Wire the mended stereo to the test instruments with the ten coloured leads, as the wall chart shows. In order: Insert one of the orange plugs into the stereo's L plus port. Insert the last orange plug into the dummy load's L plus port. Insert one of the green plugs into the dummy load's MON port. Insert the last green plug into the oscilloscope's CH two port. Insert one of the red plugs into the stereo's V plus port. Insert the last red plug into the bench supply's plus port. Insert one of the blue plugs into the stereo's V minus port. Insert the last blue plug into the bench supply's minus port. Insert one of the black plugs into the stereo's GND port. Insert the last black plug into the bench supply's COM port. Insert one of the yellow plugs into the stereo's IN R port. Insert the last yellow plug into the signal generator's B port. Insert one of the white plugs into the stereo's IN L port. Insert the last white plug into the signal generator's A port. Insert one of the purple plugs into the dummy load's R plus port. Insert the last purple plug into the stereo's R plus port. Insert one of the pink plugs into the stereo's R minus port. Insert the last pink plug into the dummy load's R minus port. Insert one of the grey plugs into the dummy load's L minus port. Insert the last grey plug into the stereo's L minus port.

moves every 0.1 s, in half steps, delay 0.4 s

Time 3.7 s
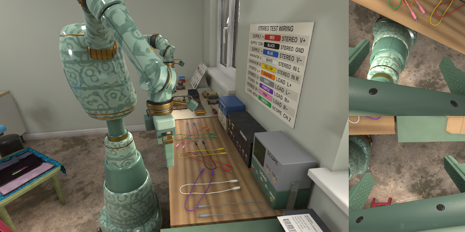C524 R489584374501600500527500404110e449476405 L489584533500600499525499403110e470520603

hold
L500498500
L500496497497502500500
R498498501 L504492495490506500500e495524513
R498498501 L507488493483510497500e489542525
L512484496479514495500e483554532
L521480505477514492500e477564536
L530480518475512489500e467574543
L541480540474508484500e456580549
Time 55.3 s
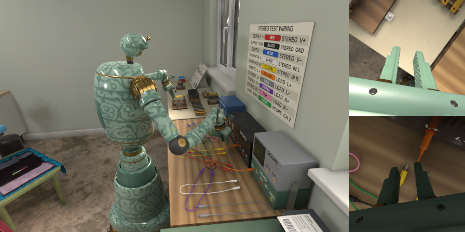C524 R566662514531591525563500422023e497624448 L491635657537591518543500410022e403598671

R474500605500468500500
R475498606502468499500
R477504598502470499500
R478512587502474499500
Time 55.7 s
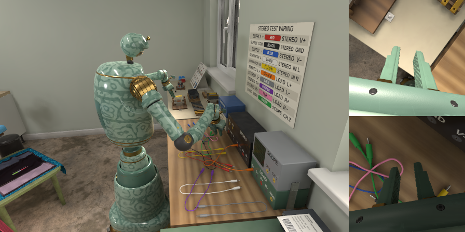C524 R560662540523592533582500442023e504629466 L491635657537591518543500410022e403598671

R484524560500482500500
R492532530500490500500
R497526510
hold
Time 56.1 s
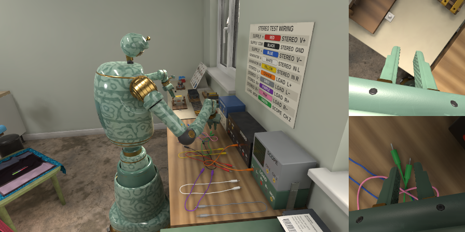C524 R556663559517591537592500460023e508630478 L491635657537591518544500410022e403598671

hold
hold
hold
hold
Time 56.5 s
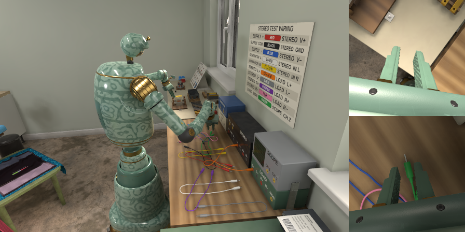C524 R554668565514591538594500466023e507631485 L491635657537591518543500410022e403598671

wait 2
R500510497506496498500
R502524496512494496500
R502530496510496497500
R500528497
R500516500
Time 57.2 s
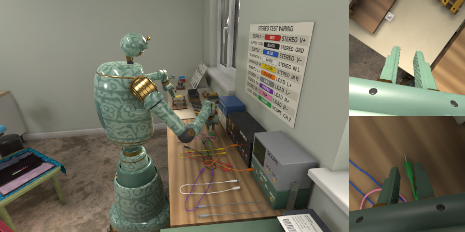C524 R554669565514591540594500467023e507631484 L491635657537591518543500410022e403598671

hold
hold
R499500498500500500477
hold
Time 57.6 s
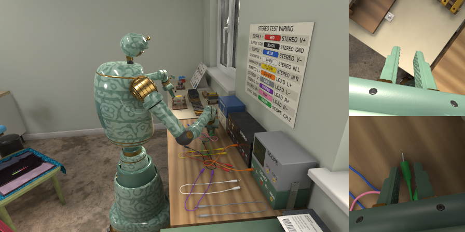C524 R554674565514589544595500469023e504633482 L491635657537591518543500410022e403598671

hold
hold
hold
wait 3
R499476498
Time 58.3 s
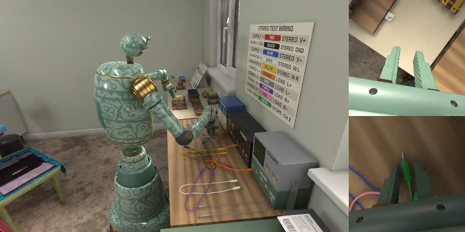C524 R554675565514589544595500469015e504633482 L491635657537591518543500410022e403598671

R497452495
R497434492500502500500e513490493
R497422492500504500500e517488496
R497406492502508499500e524480493
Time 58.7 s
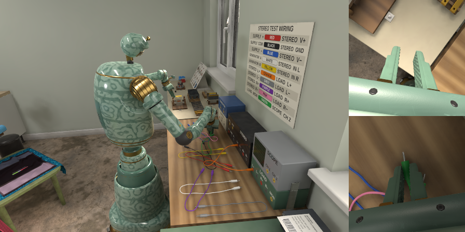C524 R554674565514589544595500469010e504633482 L491635657537591518543500410022e403598671

R497396490503512500500e530474491
R496388488503514500500e535468494
R496386488503514500500
R496386488504516499500
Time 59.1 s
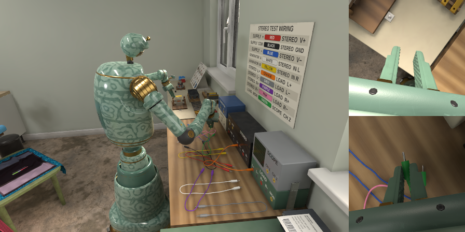C524 R554656563517588544594500465010e508630479 L491635657537591518543500410022e403598671

R496386488504516499500
R496386488502516499500e552436497
R496384488503516498500e552428500
R497384490506514498500e549420497
